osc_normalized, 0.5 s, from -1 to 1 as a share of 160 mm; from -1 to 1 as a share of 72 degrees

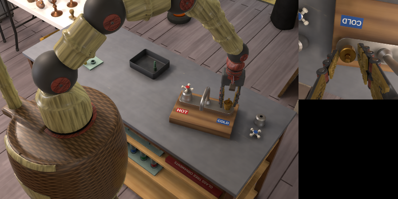R 615 -348 103, 0 0 -100, -38 93 0, 43. Base. Camera -399 -636 1178, 57 40 -72, 54 -84 -4

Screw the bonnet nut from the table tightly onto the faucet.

[0.000, 0.005, -0.001, -0.001, -0.001, 0.830, 0.35, 0.000, 0.000, 0.000]
